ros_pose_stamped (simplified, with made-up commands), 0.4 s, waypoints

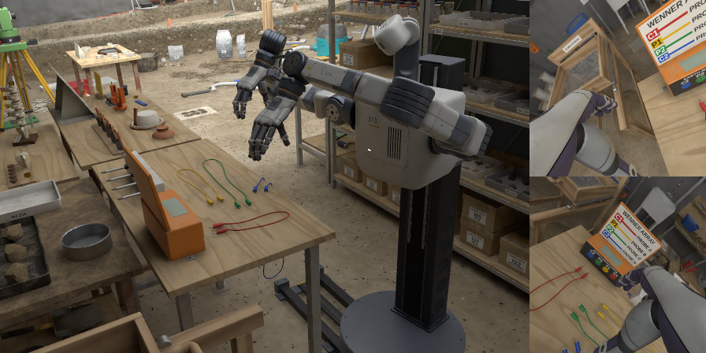R 337 -359 1121, 0 0 -100, 100 0 0, 94, tips 15 -8 124, 23 99 125, 6 102 125, -10 40 67, -22 38 61. L 491 -95 1109, 0 0 -100, -100 0 0, 96, tips 15 12 123, 21 -106 124, 4 -106 125, -13 -107 122, -28 -104 102. Base. Camera 1257 889 1600, -55 -73 -42, -78 63 -7
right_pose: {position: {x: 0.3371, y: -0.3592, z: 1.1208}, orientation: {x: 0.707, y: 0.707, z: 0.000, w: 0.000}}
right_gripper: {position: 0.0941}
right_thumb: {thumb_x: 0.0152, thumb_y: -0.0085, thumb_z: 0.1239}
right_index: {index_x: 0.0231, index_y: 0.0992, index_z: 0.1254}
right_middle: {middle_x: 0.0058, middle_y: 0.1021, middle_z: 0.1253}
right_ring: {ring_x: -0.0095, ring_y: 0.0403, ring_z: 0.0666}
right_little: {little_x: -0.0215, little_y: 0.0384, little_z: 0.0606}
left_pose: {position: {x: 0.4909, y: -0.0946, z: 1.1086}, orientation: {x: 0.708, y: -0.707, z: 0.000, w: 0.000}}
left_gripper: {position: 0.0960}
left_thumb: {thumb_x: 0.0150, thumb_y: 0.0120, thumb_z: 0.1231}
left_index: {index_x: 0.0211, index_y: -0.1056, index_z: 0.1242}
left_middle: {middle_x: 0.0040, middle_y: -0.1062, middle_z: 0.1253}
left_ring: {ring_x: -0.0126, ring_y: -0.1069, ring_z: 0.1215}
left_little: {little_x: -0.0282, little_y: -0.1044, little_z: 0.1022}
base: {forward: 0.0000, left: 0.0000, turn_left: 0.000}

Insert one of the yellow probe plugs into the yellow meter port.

right_pose: {position: {x: 0.3626, y: -0.3799, z: 1.0685}, orientation: {x: 0.717, y: 0.697, z: 0.004, w: -0.004}}
right_gripper: {position: 0.0533}
right_thumb: {thumb_x: 0.0151, thumb_y: 0.0140, thumb_z: 0.1244}
right_index: {index_x: 0.0237, index_y: 0.0776, index_z: 0.1253}
right_middle: {middle_x: 0.0058, middle_y: 0.0817, middle_z: 0.1253}
right_ring: {ring_x: -0.0095, ring_y: 0.0404, ring_z: 0.0665}
right_little: {little_x: -0.0214, little_y: 0.0386, little_z: 0.0593}
left_pose: {position: {x: 0.4909, y: -0.0948, z: 1.1084}, orientation: {x: 0.708, y: -0.707, z: 0.000, w: 0.000}}
base: {forward: 0.0000, left: 0.0002, turn_left: 0.000}
